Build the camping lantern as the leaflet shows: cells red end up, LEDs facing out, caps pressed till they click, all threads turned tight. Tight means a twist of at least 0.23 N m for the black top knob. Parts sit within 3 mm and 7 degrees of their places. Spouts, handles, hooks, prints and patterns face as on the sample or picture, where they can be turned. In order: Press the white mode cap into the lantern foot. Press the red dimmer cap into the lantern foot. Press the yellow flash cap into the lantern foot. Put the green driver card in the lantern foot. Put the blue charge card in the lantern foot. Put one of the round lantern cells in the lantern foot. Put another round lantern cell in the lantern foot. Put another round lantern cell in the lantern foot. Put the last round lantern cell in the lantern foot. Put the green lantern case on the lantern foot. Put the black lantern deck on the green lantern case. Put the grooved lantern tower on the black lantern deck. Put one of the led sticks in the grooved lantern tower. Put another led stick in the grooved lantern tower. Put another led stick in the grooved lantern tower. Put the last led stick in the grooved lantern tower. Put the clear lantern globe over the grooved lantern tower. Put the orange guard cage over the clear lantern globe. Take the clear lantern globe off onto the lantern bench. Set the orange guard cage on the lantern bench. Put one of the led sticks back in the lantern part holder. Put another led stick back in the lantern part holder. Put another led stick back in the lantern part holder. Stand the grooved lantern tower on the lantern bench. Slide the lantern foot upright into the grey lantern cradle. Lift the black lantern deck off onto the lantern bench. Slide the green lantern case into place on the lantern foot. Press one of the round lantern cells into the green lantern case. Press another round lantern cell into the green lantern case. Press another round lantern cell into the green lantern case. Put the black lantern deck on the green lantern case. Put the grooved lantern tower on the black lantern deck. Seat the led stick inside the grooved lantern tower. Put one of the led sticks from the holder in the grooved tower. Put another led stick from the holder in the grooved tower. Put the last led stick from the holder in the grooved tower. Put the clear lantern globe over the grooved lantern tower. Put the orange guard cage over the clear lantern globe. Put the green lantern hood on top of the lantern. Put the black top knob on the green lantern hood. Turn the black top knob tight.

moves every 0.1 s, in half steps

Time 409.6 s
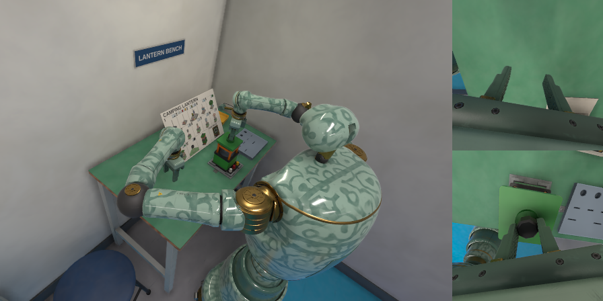C542 R542681472498600501521499598032e615632476 L478698410500600500429499571054e466640339

hold
hold
hold
R500502498500540500500
R500502498500582500500e500484500
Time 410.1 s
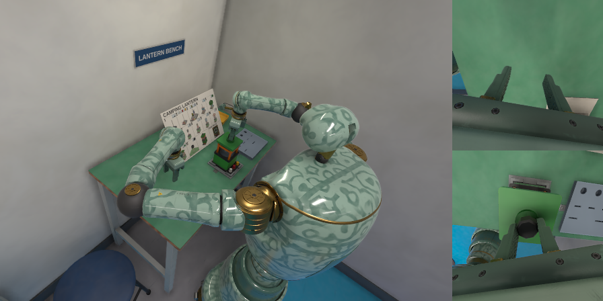C542 R542681472498600501532500595032e615631476 L478698410500600500429499571054e466640339

R500502498498598500500
R502504498498600500500
R502504498498600500500
R500504498498600500500
R500504498498600500500
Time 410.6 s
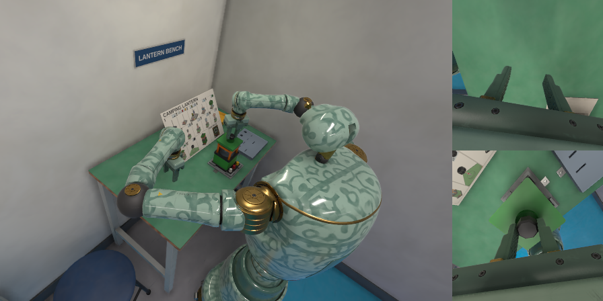C542 R542681472499600502595501532032e615624476 L478698410500600500429499571054e466640339

R502504498498602500500
R502504498498602500500
R502504498498594500500
R502504498498558500500
hold
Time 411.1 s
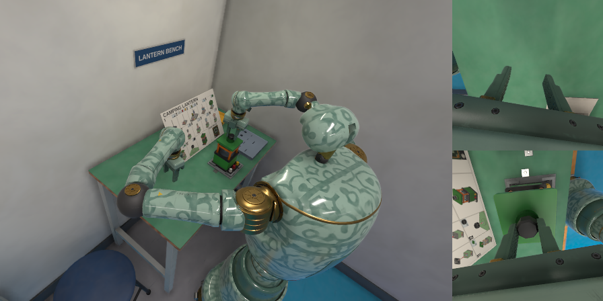C542 R541681472499600501588501453032e614616474 L478698410500600500429499571054e466640339

R502504498500504500500
hold
hold
hold
hold
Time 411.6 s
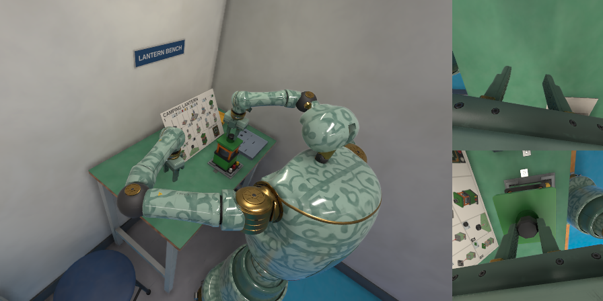C542 R541681472499600501587501451032e614616474 L478698410500600500429499571054e466640339

R502504498498500500513
hold
hold
hold
hold
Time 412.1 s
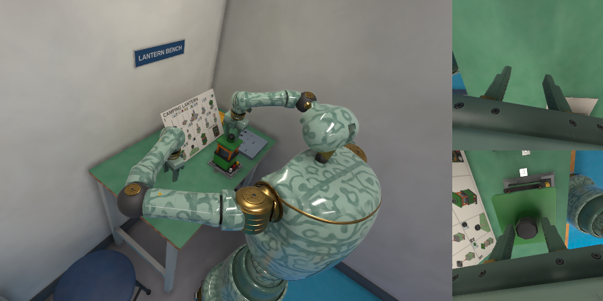C542 R542682472499600501587501451045e614617474 L478698410500600500429499571054e466640339

R502498502
R502498502500492502500
R500498500500452502500
R500500500500412500500e501532506
R500500500500394500500
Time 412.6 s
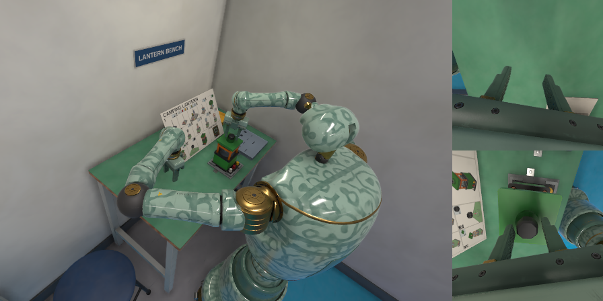C542 R542682472499600500599501484045e614620475 L478698410500600500429499571054e466640339

R500500500500390500500
R502498500502388500500
R502498500502388500500
R500498498500390500500
R500500498500390500500
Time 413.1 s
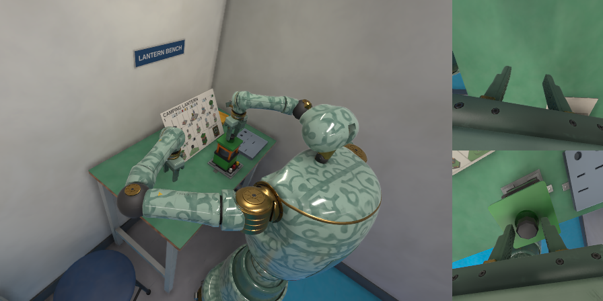C542 R542682472499600500564500577045e615629476 L478698410500600500429499571054e466640339

R500500500500390500500e498538498
R500500500502388500500
R500500498502388500500
R500498498500390500500
R500498500500390500500
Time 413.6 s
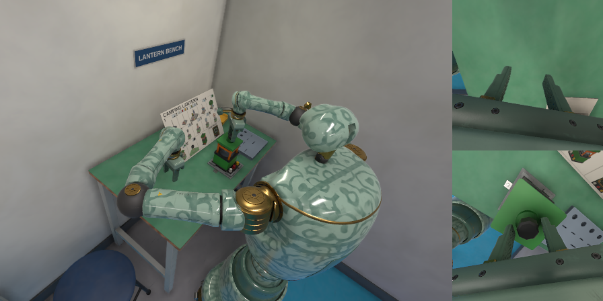C542 R542682472499600500475499597045e614637475 L478698410500600500429499571054e466640339

R500500500502390502500
R500500500502390502500e495538493
R500498498502388500500
R500498498502388500500
R500498500502390500500
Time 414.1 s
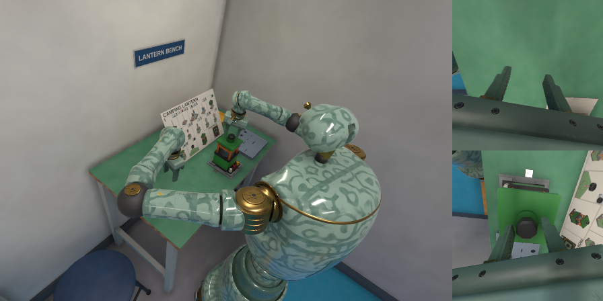C542 R542682472499600501401499516045e612646473 L478698410500600500429499571054e466640339

R502500500502390500500
R502500500502390500500e497512494
R500500500502390500500e500502498
R500498500502390500500e500494502
R502500498500390500500e500498502
